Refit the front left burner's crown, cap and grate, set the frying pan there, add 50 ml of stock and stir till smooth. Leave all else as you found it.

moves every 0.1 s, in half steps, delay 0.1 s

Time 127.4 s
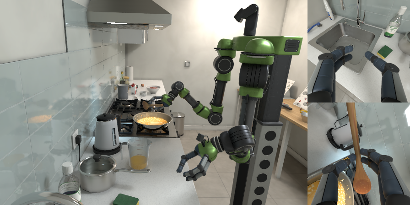C517 R497607601407520468470411533009t500485645i512510646m488511646e613631614 L532611414427550454452509587028t500523645i512478647m488478646e613630488

R472488579438550474500
R472488579438550474500
R470488580435548473500
R471488581435546473500
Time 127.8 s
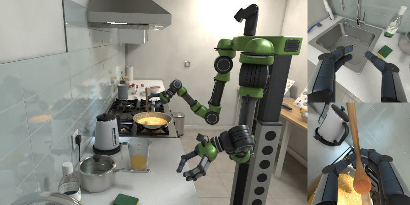C517 R492606614404526487472433569009t500485645i512510646m488511646e608631616 L532611414427550454452509587028t500523645i512478647m488478646e613630488

R469488582435544473500
R469488584435542471500
R469486584433540469500
R471486581435538469500
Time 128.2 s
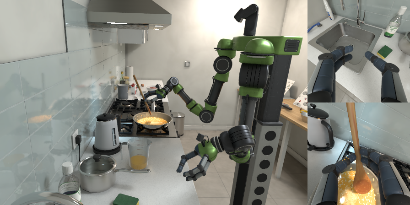C517 R487604627408539498484467593009t500485645i512510646m488511646e599629621 L532611414427550454452509587028t500523645i512478647m488478646e613630488

R474488570442532473500
R480490559453524479500
R487492538467516485500
R495496522
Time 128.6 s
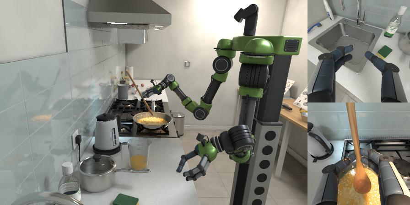C517 R483603638414551498496496600009t500485645i512510646m488511646e591627626 L532611414427550454452509587028t500523645i512478647m488478646e613630488

hold
R503498503498502499500
R502498501
hold
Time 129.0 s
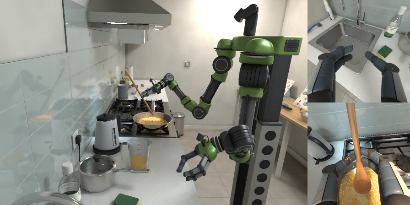C517 R482603639415553498498500600009t500485645i512510646m488511646e590626627 L532611414427550454452509587028t500523645i512478647m488478646e613630488

hold
R486516512
R471536524
R456562546
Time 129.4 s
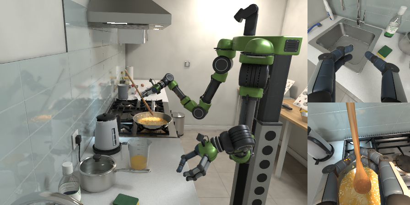C517 R480605640415553498498500600009t500485645i512510646m488511646e590626627 L532611414427550454452509587028t500523645i512478647m488478646e613630488

R445578561
R435578560
R426566543
R427544504
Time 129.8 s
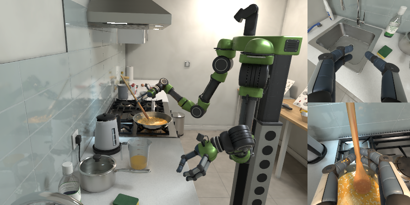C517 R472616648415553498498500600009t500485645i512510646m488511646e588625630 L532611414427550454452509587028t500523645i512478647m488478646e613630488

R435528461
R452514423
R473504400
R507500381
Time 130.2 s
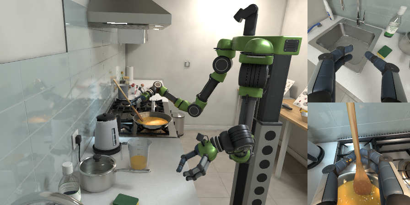C517 R461621642415553498498500600009t500485645i512510646m488511646e582623630 L532611414427550454452510587028t500523645i512478647m488478646e613630488

R544498371
R586500382
R619498408
R642498458
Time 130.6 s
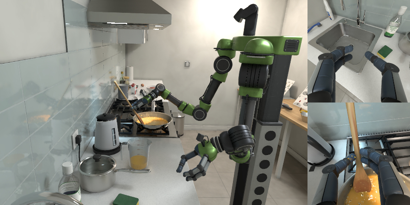C517 R468621623415553499498500600009t500485645i512510646m488511646e589627621 L532611414427550454452509587028t500523645i512478647m488478646e613630488

R650498506
R633498562
R604500604
R559500638
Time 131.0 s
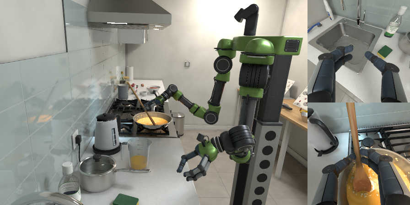C517 R493621626415553498498500600009t500485645i512510646m488511646e611631616 L532611414427550454452509587028t500523645i512478647m488478646e613630488

R516500653
R466500651
R427498636
R389496602
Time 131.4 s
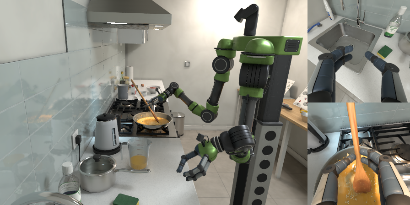C517 R492622647415553498497500600009t500485645i512510646m488511646e606630621 L532611414427550454452509587028t500523645i512478647m488478646e613630488

R369496560
R373496495
R400496436
R468496397
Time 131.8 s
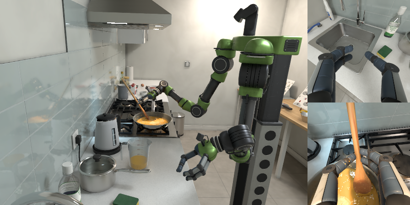C517 R472622655415553498497500600009t500485645i512510646m488511646e589625632 L532611414427550454452510587028t500523645i512478647m488478646e613630488

R538496389
R603498419
R637498464
R641498520
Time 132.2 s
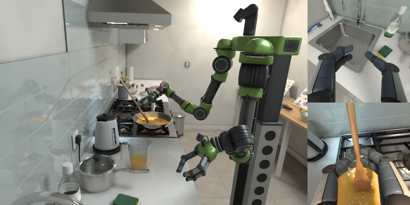C517 R481621639415553499498500600009t500485645i512510646m488511646e598629623 L532611414427550454452509587028t500523645i512478647m488478646e613630488

R620498569
R553500598
R483500603
R418500566
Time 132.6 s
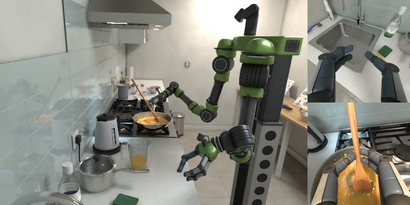C517 R493621651415553498498500600009t500485645i512510646m488511646e602629624 L532611414427550454452509587028t500523645i512478647m488478646e613630488

R382498513
R378498448
R395496401
R435496366
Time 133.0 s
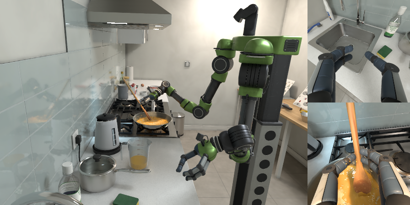C517 R476622651415553498498500600009t500485645i512510646m488511646e592626629 L532611414427550454452510587028t500523645i512478647m488478646e613630488

R477496349
R531498352
R577498371
R617498417
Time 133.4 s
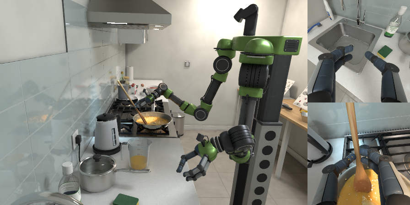C517 R474621625415553499498500600009t500485645i512510646m488511646e596629620 L532611414427550454452509587028t500523645i512478647m488478646e613630488

R640498467
R641498529
R623500579
R586500621
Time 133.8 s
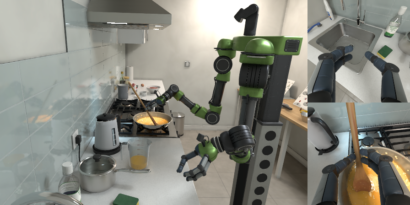C517 R494621623415553499498500600009t500485645i512510646m488511646e611631616 L532611414427550454452509587028t500523645i512478647m488478646e613630488

R549500638
R521500610
R508500566
R505498528
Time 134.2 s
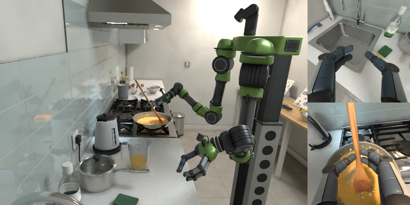C517 R502621642415553498498500600009t500485645i512510646m488511646e613631617 L532611414427550454452509587028t500523645i512478647m488478646e613630488

hold
hold
hold
hold
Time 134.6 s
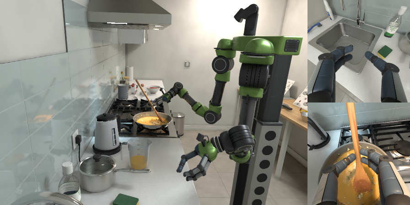C517 R502621643415553498498500600009t500485645i512510646m488511646e611631618 L532611414427550454452509587028t500523645i512478647m488478646e613630488

hold
hold
hold
hold
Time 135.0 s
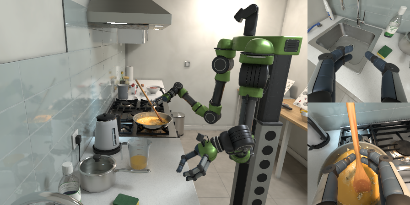C517 R502621644415553498498500600009t500485645i512510646m488511646e611631618 L532611414427550454452509587028t500523645i512478647m488478646e613630488

hold
hold
hold
hold
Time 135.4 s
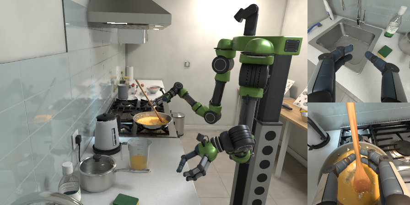C517 R502621644415553498498500600009t500485645i512510646m488511646e611631618 L532611414427550454452509587028t500523645i512478647m488478646e613630488

hold
R474500544
R445500584
R403498600
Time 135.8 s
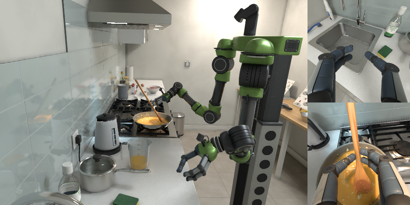C517 R500621646415553498498500600009t500485645i512510646m488511646e610631618 L532611414427550454452509587028t500523645i512478647m488478646e613630488

R376500581
R358498533
R356496484
R373496431
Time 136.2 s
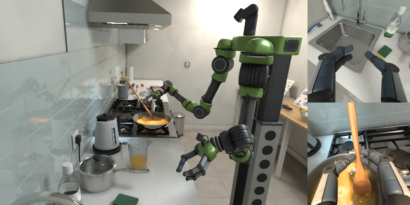C517 R477622657415553498498500600008t500485645i512510646m488511646e590625632 L532611414427550454452510587028t500523645i512478647m488478646e613630488

R398496389
R440498358
R482496344
R532498346
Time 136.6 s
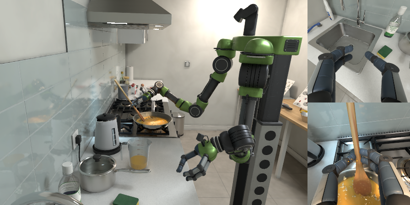C517 R464622638415553498498500600008t500485645i512510646m488511646e585625627 L532611414427550454452510587028t500523645i512478647m488478646e613630488

R575498362
R613498398
R637498439
R635498503
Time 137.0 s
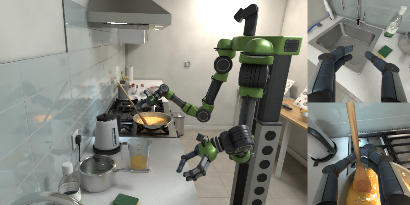C517 R476621620415553499498499600009t500485645i512510646m488511646e595629619 L532611414427550454452509587028t500523645i512478647m488478646e613630488

R614498558
R553500604
R487500623
R421500606
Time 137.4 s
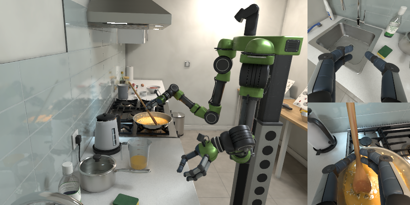C517 R490621631415553498498500600008t500485645i512510646m488511646e607631618 L532611414427550454452509587028t500523645i512478647m488478646e613630488

R378498574
R360498518
R369496469
R422496420t500518492i500484493
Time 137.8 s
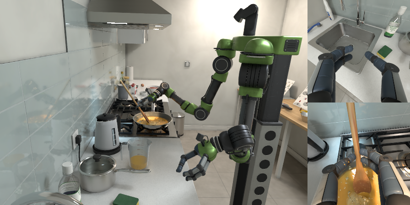C517 R469622638415553498498500600008t500485645i512510646m488511646e589626625 L532611414427550454452510587028t500523645i512478647m488478646e613630488

R488496396
R564498418
R615498465
R633498531
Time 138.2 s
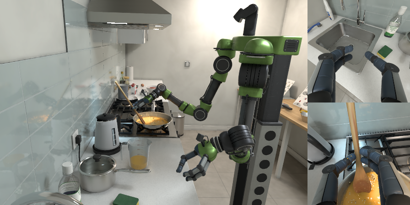C517 R473621625415553499498500600009t500485645i512510646m488511646e595628620 L532611414427550454452509587028t500523645i512478647m488478646e613630488

R623498581
R588498620 L501498504
R544500644
R486500644
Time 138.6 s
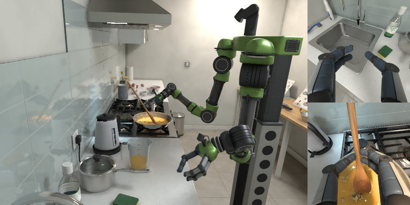C517 R489621640415553498498500600009t500485645i512510646m488511646e603630621 L532611414427550454452509587028t500523645i512478647m488478646e613630488

R437500627
R394498580
R370496526
R372496460
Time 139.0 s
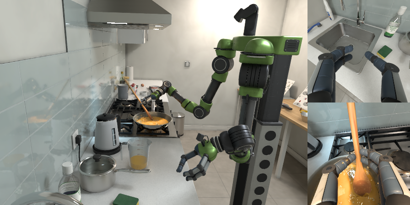C517 R478622656415553498497500600009t500485645i512510646m488511646e593627630 L532611414427550454452510587028t500523645i512478647m488478646e613630488

R392496407
R434496368
R476496347
R526498347
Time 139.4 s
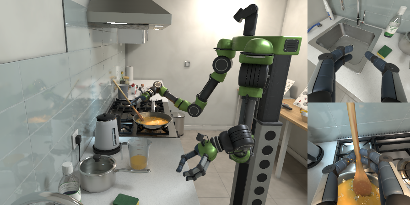C517 R461622642415553498498500600009t500485645i512510646m488511646e582623630 L532611414427550454452510587028t500523645i512478647m488478646e613630488

R568498359
R607498393
R634498427
R649500477
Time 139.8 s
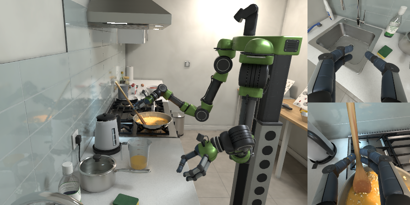C517 R472621620415553499498499600009t500485645i512510646m488511646e592628620 L532611414427550454452509587028t500523645i512478647m488478646e613630488

R650500524
R632500574
R606498612
R564500639
